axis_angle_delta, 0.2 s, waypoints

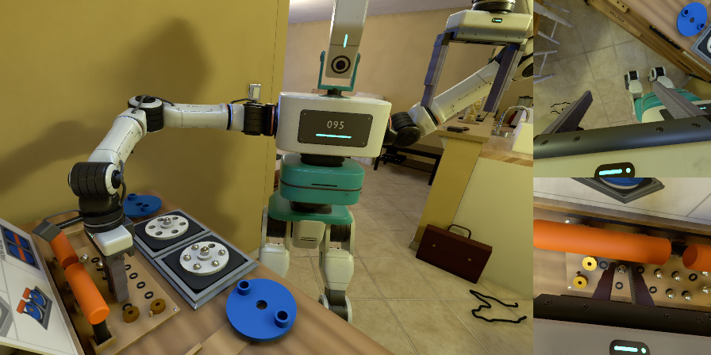R 467 -483 828, 0 0 -100, -65 -76 0, 28. L 294 220 1249, 0 0 -100, 0 -100 0, 128. Base. Camera 866 -182 1272, -93 0 -37, -3 100 7

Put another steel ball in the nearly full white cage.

right position: 0.0 0.0 -0.3; rotation: 0.03 -0.45 -0.89 0.4; gripper: 1.3
left position: 0.0 0.0 0.0
base: -0.1 0.0 0.0
